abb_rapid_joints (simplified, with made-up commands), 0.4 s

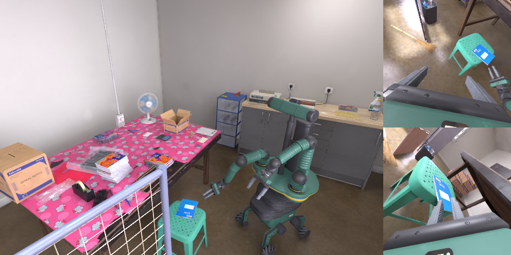R joints -12 78 -24 104 -6 -79 -44, 667 -234 516, 97 12 -22, 25 -34 91, 22. L joints -2 -9 3 126 1 27 -1, 488 163 812, 57 -4 -82, -8 -100 0, 110. Torso joints 326. Base. Camera 1397 1041 1865, -39 -82 -41, -90 43 0
T_ROB_R: MoveAbsJ [-12.1,78.1,-24.2,103.8,-5.6,-79.4,-44.4], v10, fine, tool0;
T_ROB_R: g_MoveTo 22.0;
T_ROB_L: MoveAbsJ [-1.8,-9.0,2.6,126.5,0.9,27.3,-0.8], v10, fine, tool0;
T_ROB_L: g_MoveTo 110.0;
Set_torso [326.2];
Set_base [0.0,0.0,0.0];

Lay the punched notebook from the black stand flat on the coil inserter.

T_ROB_R: MoveAbsJ [-14.3,91.8,-21.8,89.0,12.9,-81.0,-61.4], v150, fine, tool0;
Set_base [0.0,0.1,0.0];
